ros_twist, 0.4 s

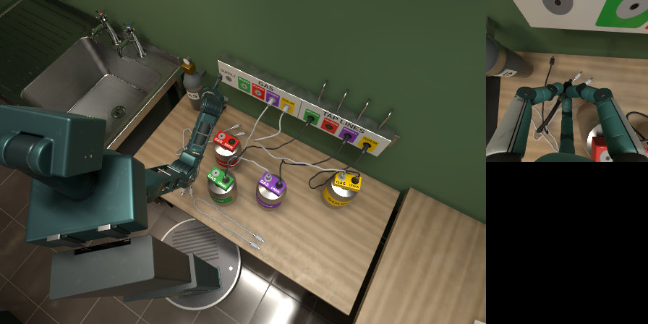R 548 -303 242, 37 -28 -88, -89 -40 -24, 10, tips 0 -16 152, 6 4 147, -15 9 151. Base. Camera -214 -284 1293, 40 -6 -91, -19 -98 -2

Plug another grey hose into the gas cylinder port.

twist: {linear: {x: -0.155, y: -0.015, z: 0.166}, angular: {x: 0.74, y: -0.04, z: -0.12}}
gripper: {position: 0.022}
thumb: {thumb_x: 0.000, thumb_y: 0.005, thumb_z: -0.005}
index: {index_x: -0.005, index_y: -0.003, index_z: -0.008}
middle: {middle_x: 0.008, middle_y: -0.005, middle_z: -0.010}
cmd_vel: {linear: {x: 0.000, y: 0.000}, angular: {z: 0.000}}
